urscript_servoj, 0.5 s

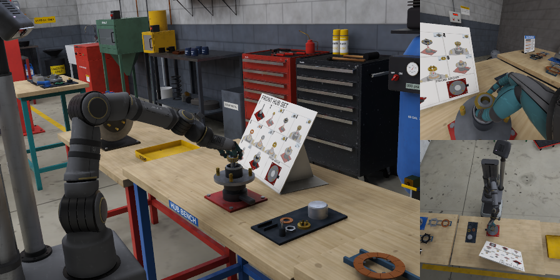R joints -60 16 -43 103 -41 28 121, 579 129 153, 51 35 -79, 56 -83 0, 25, tips 13 13 105, 13 63 105, 5 38 53. Torso joints 449. Base. Camera -144 -1150 639, 43 86 -28, 88 -47 -7
servoj([-1.0523, 0.2872, -0.7592, 1.8045, -0.7087, 0.4928, 2.1161])
rq_move(175)
set_thumb([0.013, 0.013, 0.105])
set_index([0.013, 0.063, 0.105])
set_middle([0.005, 0.038, 0.053])
set_torso([0.449])
set_base([0.000, 0.000, 0.0000])

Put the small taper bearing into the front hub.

servoj([-1.0615, 0.3144, -0.7735, 1.8292, -0.7294, 0.4542, 2.1602])
rq_move(224)
set_thumb([0.014, 0.025, 0.103])
set_index([0.014, 0.052, 0.103])
set_base([0.000, 0.000, 0.0001])
